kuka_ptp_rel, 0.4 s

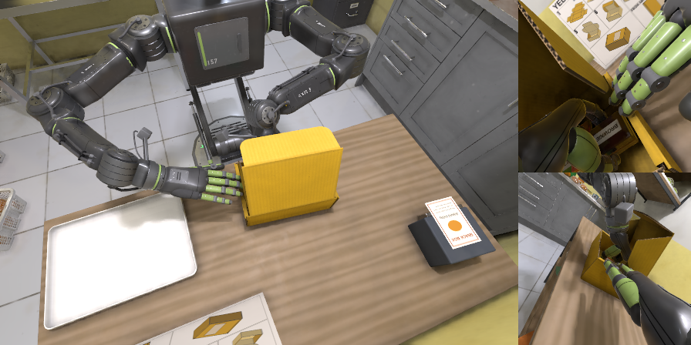R joints 83 57 -77 92 120 -58 -45, 512 -184 862, 8 23 -97, 30 92 24, 30, tips 56 104 75, 27 143 97, 4 153 102, -18 144 97, -40 124 85. L joints 96 14 -95 89 56 -73 75, 564 -33 840, 8 0 -100, -99 13 -8, 47, tips 16 -14 124, 24 -76 125, 7 -76 125, -10 -42 56, -22 -42 51. Torso joints 250. Base. Camera 791 -144 1447, -43 17 -89, 35 94 1

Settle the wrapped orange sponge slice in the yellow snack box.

R: GRIP(14.5)
L: PTP_REL {A1 0.36, A2 1.08, A3 -0.50, A4 0.81, A5 0.25, A6 0.50, A7 -0.03}
L: GRIP(45.4)
L: SET_thumb({thumb_x -0.3, thumb_y 15.4, thumb_z 1.8})
L: SET_index({index_x 1.0, index_y -7.2, index_z 0.8})
L: SET_middle({middle_x 0.3, middle_y -7.1, middle_z 1.6})
L: SET_ring({ring_x -0.3, ring_y -1.3, ring_z -0.8})
